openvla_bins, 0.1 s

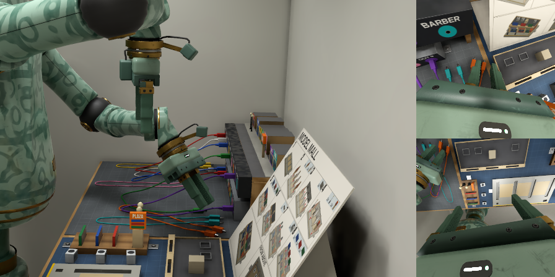R -123 -35 1194, -4 97 23, 18 23 -96, 110. L -7 140 1416, 54 83 -12, -49 19 -85, 22. Base. Camera 539, 3 -97 -23

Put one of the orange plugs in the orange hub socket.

128 128 128 128 128 128 255 129 132 129 129 130 129 51 128 128 128
